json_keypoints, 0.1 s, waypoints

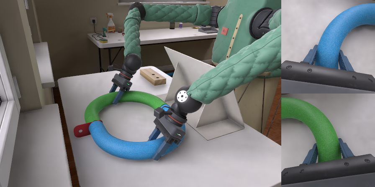R 870 118 25, 55 15 -82, 26 -97 0, 56. L 803 530 25, 56 3 -83, 5 -100 1, 56. Base. Camera 1000 1052 497, -26 -87 -43, -96 28 0
{"right": {"points": [803.8, 99.7, 123.4, 860.1, 154.3, 24.9, 880.1, 80.8, 25.0]}, "left": {"points": [735.4, 527.3, 123.5, 805.2, 492.6, 24.7, 801.0, 568.2, 24.3]}, "base": [0.0, 0.0, 0.000]}

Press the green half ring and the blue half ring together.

{"right": {"points": [803.1, 94.4, 123.4, 861.4, 143.6, 25.0, 878.2, 79.4, 25.3]}, "left": {"points": [734.7, 521.4, 123.8, 805.1, 491.4, 25.5, 801.6, 558.7, 25.5]}, "base": [0.1, 0.1, 0.001]}
